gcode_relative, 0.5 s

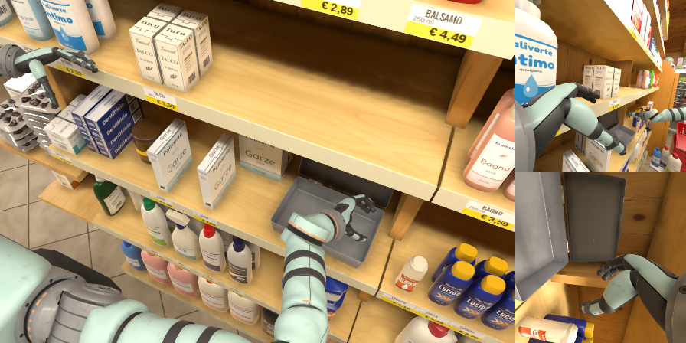R 476 -568 173, 28 -69 -67, 96 17 23, 55, tips 13 6 104, 18 73 105, 3 73 105. L 363 42 425, -20 -87 -45, -83 39 -40, 81, tips 13 10 103, 18 -89 104, 3 -89 105. Camera -47 -558 948, 56 27 -79, 44 -90 0

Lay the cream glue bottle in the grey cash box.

T1 G91 G1 X-22.6 Y-52.4 Z-52.2 A-13.4 B9.0 C-3.1 S54.7
T2 G91 G1 X0.5 Y-0.3 Z-0.1
